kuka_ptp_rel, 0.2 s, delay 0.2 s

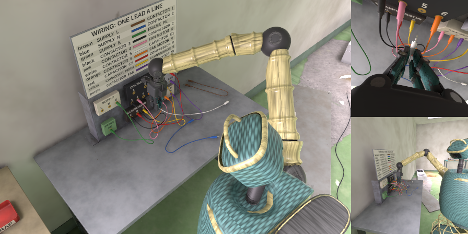R joints 139 28 46 104 -55 -65 49, 729 -103 167, 11 1 -99, 8 -100 0, 10. Torso joints 457. Base. Camera -189 483 1193, 55 -42 -72, -61 -79 0

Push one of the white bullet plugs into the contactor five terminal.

PTP_REL {A1 -0.07, A2 -0.03, A3 -0.01, A4 -0.08, A5 0.01, A6 0.00, A7 -0.04}
GRIP(0.5)
